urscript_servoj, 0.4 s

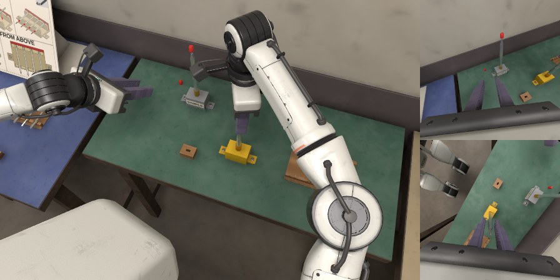R joints 111 3 -93 47 107 -103 -65, 558 -46 173, -1 0 -100, 94 35 -1, 26. L joints 129 56 -118 111 -97 51 -138, 586 215 173, 67 -22 -71, -31 -95 0, 32. Torso joints 204. Camera 174 -123 797, 45 18 -87, 31 -95 -4
servoj([1.9351, 0.0597, -1.6165, 0.8233, 1.8648, -1.8014, -1.1395]) # right
rq_move(203) # right
servoj([2.2527, 0.9716, -2.0621, 1.9362, -1.6938, 0.8877, -2.4035]) # left
rq_move(191) # left
set_torso([0.204])

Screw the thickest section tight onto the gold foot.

servoj([1.9207, 0.0631, -1.5776, 0.8315, 1.8266, -1.8164, -1.9418]) # right
servoj([2.2536, 0.9713, -2.0617, 1.9363, -1.6932, 0.8884, -2.4035]) # left
